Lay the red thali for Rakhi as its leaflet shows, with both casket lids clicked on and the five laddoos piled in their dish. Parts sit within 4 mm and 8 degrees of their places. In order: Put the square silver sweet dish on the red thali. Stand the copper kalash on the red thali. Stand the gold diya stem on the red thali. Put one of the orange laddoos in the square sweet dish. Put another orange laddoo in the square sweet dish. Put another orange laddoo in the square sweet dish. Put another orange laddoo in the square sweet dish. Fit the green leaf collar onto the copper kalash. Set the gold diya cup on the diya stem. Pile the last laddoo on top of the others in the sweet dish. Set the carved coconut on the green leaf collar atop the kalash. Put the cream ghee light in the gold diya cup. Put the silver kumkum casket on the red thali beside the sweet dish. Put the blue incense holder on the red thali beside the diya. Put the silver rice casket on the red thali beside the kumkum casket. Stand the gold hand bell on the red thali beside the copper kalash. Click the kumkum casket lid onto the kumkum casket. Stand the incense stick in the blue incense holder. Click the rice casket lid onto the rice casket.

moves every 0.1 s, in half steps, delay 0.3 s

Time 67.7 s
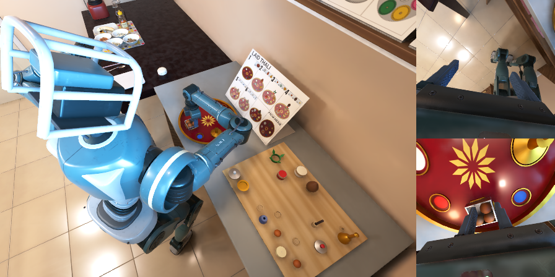C555 R480706416501600501537501407047e528645358 L386654416501600500585500448110e316626403

R500498500
R502482498
R507464491
R527460468
R549466441e556478450
R566472423500498500500e569478427
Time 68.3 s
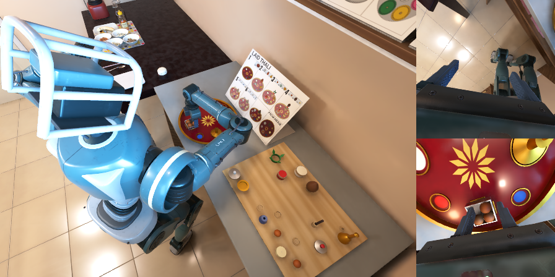C555 R480704416501600501537501407048e529643357 L386654416501600500585500448110e316626403

R569478415
R572484410498498500500
R570490407
R570492407
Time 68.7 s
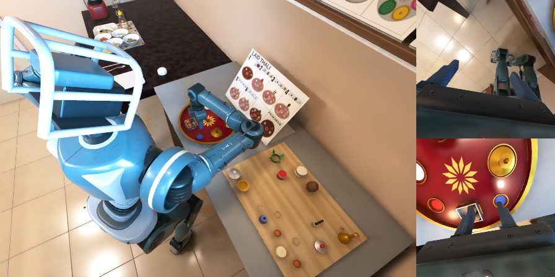C555 R491697403501600502538501407048e542640343 L386654416501600500585500448110e316626403

R570494407498498500500
R570498407e533482384
R569500405498498500500
R567498405
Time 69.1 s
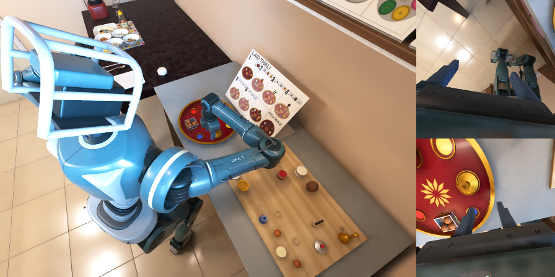C555 R505694385501600501538501408048e553638321 L386654416501600500585500448110e316626403

R564496406498498500500
R563494404
R563494404500498500500
R563492404500498500500
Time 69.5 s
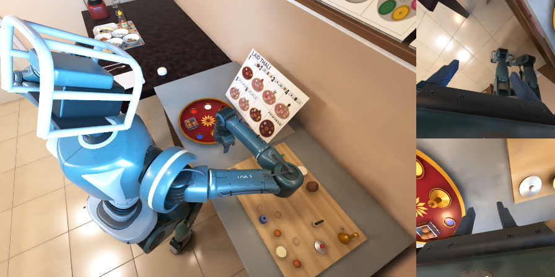C555 R519694365501600501539501408048e556634295 L386654416501600500585500448110e316626403

R561490404
R559488404498498500500
R559488404
R559490402498498500500e435482403
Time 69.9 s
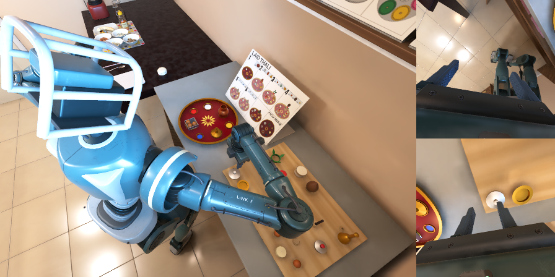C555 R533692345500600501541501409048e549630269 L386654416501600500585500448110e316626403

R557492401500498500500
R555494401500498500500
R555496401
R555498401498498500500
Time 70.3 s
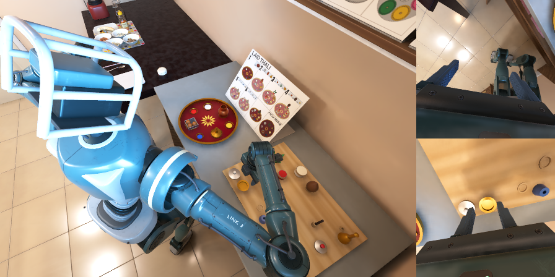C555 R546690322500600500542500409048e536625248 L386654416501600500585500448110e316626403

R555500399e438488454
R553502399500498500500e445498463
R551504398
R550508398
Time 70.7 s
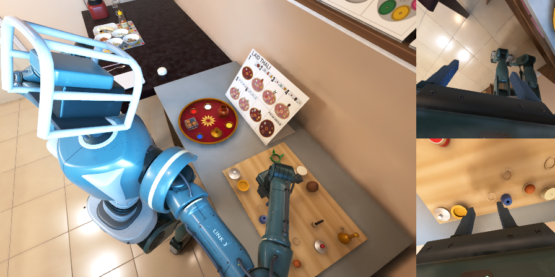C555 R557689304500600500543500410048e522621236 L386654416501600500585500448110e316626403

R550510398498498498500
R550512398
R548516398e483508491
R542520405
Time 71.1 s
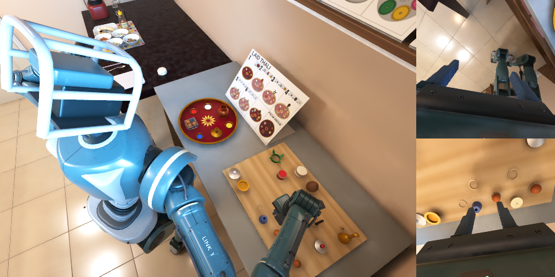C555 R569691280500600500544500410048e513621231 L386654416501600500585500448110e316626403

R536524420500498500500
R524524445
R515524468
R508514487
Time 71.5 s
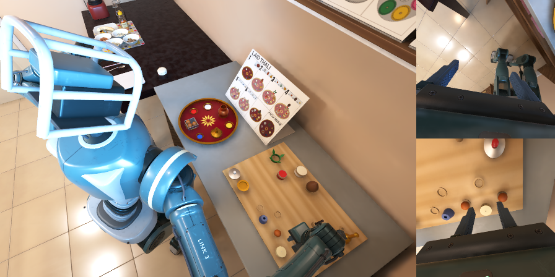C555 R577694262500600499545499411048e510622230 L386654416501600500585500448110e316626403

hold
R500500500
hold
hold
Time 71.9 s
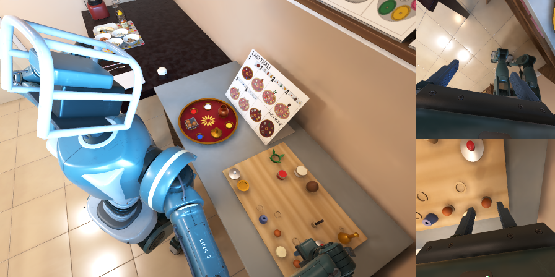C555 R579698256500600499546499411048e511623230 L386654416501600500585500448110e316626403

hold
R500514500
R502530500
R502538500
R500536500
R500528502
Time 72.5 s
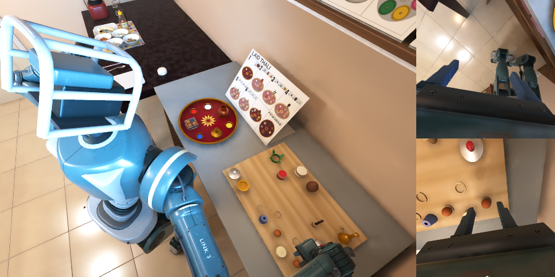C555 R579701256500600499545499411048e512623230 L386654416501600500585500448110e316626403

R500520502
R500510500
hold
hold
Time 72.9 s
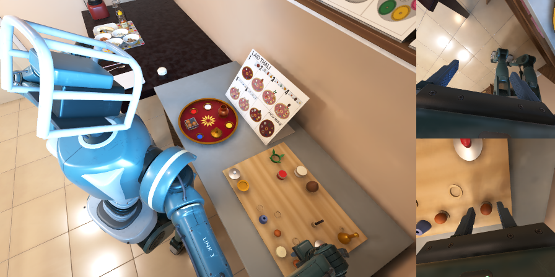C555 R579706256500600499546499411048e514624231 L386654416501600500585500448110e316626403

R500500500
R500500500500502500476
hold
R500500500500500500500
hold
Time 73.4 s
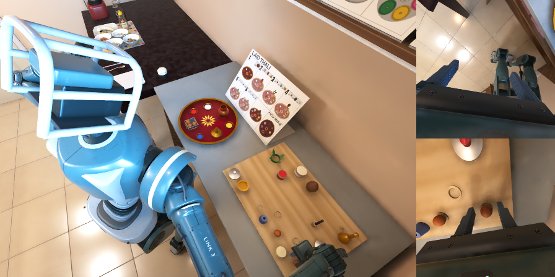C555 R579707256500600499545499411048e514624231 L386654416501600500585500448110e316626403

hold
hold
hold
hold
hold
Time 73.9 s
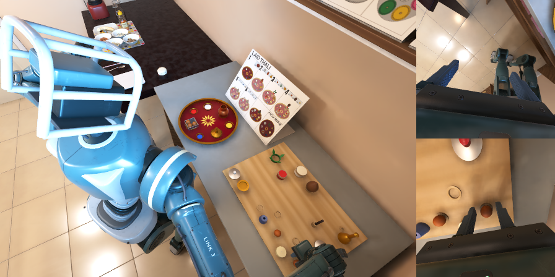C555 R579707256500600499545499411033e514624231 L386654416501600500585500448110e316626403

R500500500500500500497
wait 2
R497480506
R492460515
R479452545500496500500e487494494
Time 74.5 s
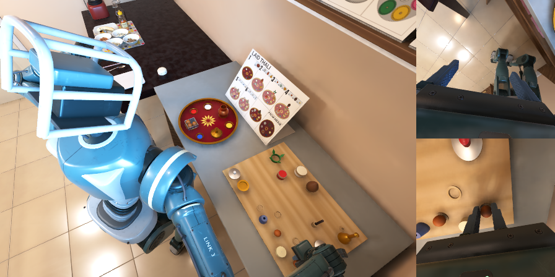C555 R579707256500600499545499411024e514624231 L386654416501600500585500448110e316626403

R466458578500494500500
R457468599500490500500
R452480604500490500500
R450490608500488500500
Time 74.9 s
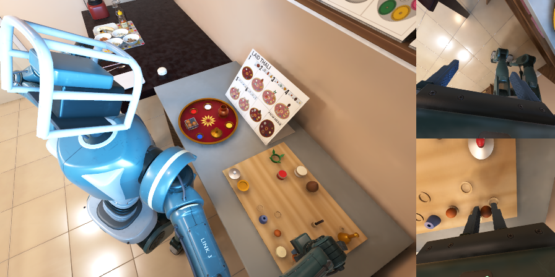C555 R576699265501600499547499412024e512623230 L386654416501600500585500448110e316626403

R450496606500488502500e534506517
R448498605500486502500e541512522
R448500607500486500500
R446500607500484500500
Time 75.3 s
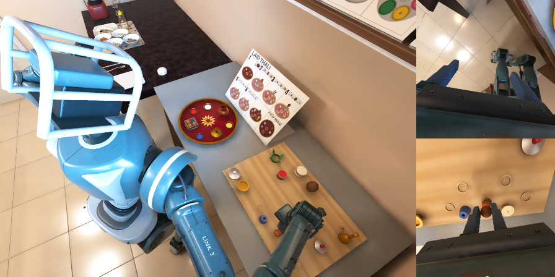C555 R565696287501600499554499416024e516622233 L386654416501600500585500448110e316626403

R446500605500484500500
R444498603502484502500
R444498603502484502500
R444494603500484500500
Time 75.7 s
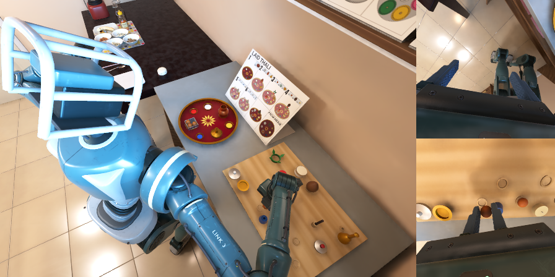C555 R554696309501600499563498422024e528624241 L386654416501600501585500448110e316626403

R442494603500484500500
R440492602500484500500
R440492602502482500500
R441490600502482500500e551514617
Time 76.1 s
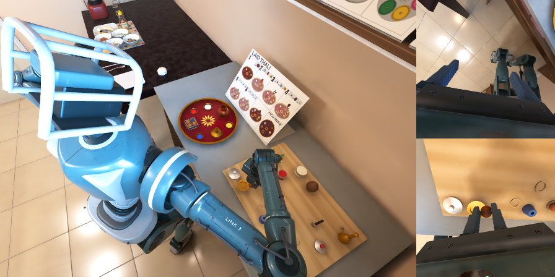C555 R541695333501600499572499431024e543627256 L386654416501600501585500448110e316626403

R439490600500482500500
R437490600500484500500
R437494600500484500500
R437494600502484500500
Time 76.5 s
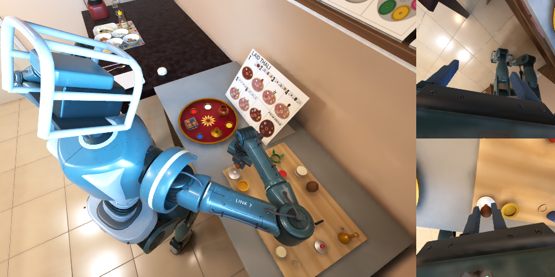C555 R530693352501600500580499439024e554631281 L386654416501600500585500448110e316626403

R435494599502484500500e495506631
R433498597502484502500e483502627
R431500597500484502500e476502620
R431502597502484500500e464502618
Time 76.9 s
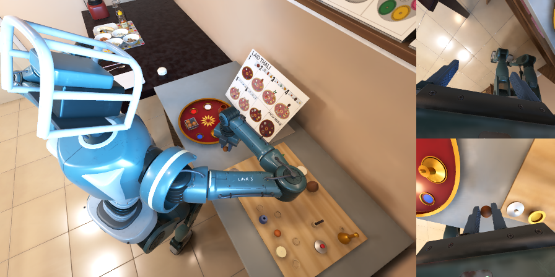C555 R516692373501600500586499449024e556634309 L386654416501600501585500448110e316626403

R429504597502486500500
R429508595502488500500
R429510595502488500500
R430512593502488500500
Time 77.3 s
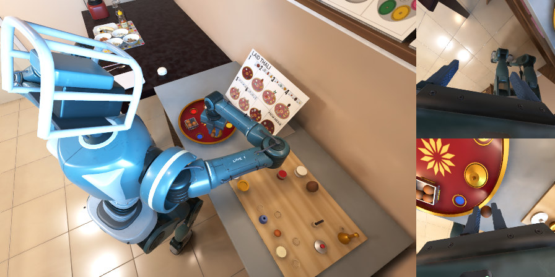C555 R502692393501600500591499458024e548634334 L386654416501600501585500448110e316626403

R428516590502490500500
R433522585502492500500
R440526574502494500500
R460528551e447508543
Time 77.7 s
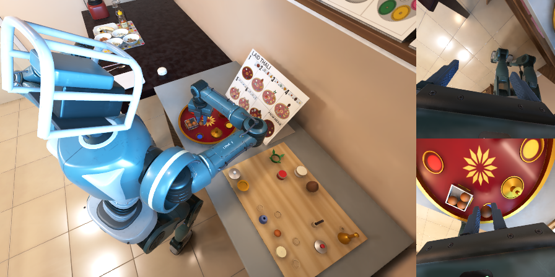C555 R487695412501600500594499466024e535636353 L386654416501600501585500448110e316626403

R480526527
R494516511
R499508504
hold
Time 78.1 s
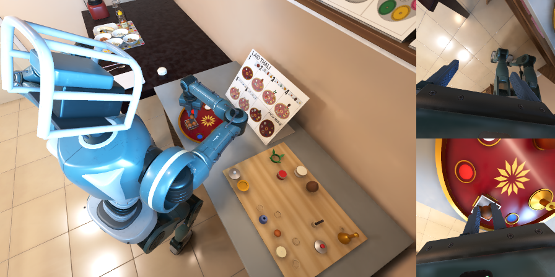C555 R477700423501600501595499469024e523638363 L386654416501600500585500448110e316626403

hold
R500514498
R500526498
R500528500
